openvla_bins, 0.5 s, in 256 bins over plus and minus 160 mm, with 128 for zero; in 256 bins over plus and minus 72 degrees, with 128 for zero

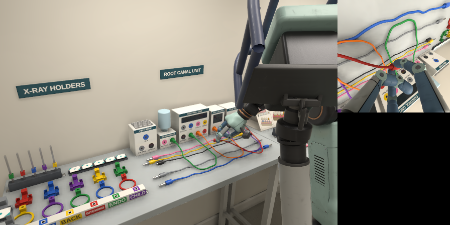R 222 119 985, -56 71 43, -79 -61 -1, 19, tips 0 28 102, 12 1 145, -13 1 145. Base. Camera 553, -2 -93 -36

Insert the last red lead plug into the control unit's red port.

132 106 192 129 181 147 8 128 128 128 128 128 128 128 128 128 128 128 128
